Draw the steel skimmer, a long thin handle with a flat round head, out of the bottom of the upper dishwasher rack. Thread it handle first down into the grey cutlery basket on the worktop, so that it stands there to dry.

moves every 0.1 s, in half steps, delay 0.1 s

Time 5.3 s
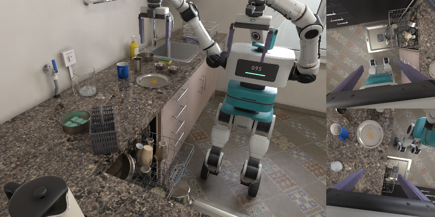C532 R489581529500600500591500460128e533548579 L589580481500600500408500540128e653549494

hold
R488504496491500505500
R473508489474498513500e482524557
R457510480458496520500e474540589
R446510471446494526500
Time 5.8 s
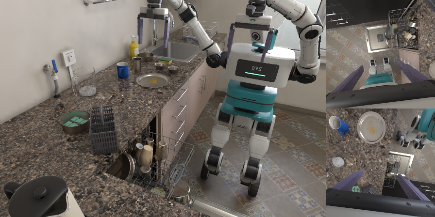C532 R484582527491598482592501461128e530553590 L589580481500600500409500540128e653549494

R443506462440494529500
R444502457438494529500
R445498450439492530500
R446492446441492532500e461620558
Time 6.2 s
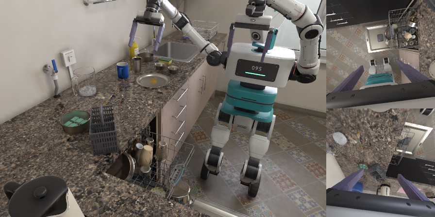C532 R471583517473576440593505464128e523573611 L589580481500600500409500540128e653549494

R450484438441492532500e461620535
R453478431442490533500e465610515
R456472421445488536500e476584504
R460466413444490537500
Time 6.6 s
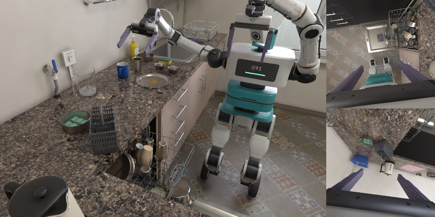C532 R461579502465535413594515468128e515597616 L589580481500600500409500540128e654549494

R461460409443492536486
R460454406440496536500
R464460417448500530474
R478474448466504516500
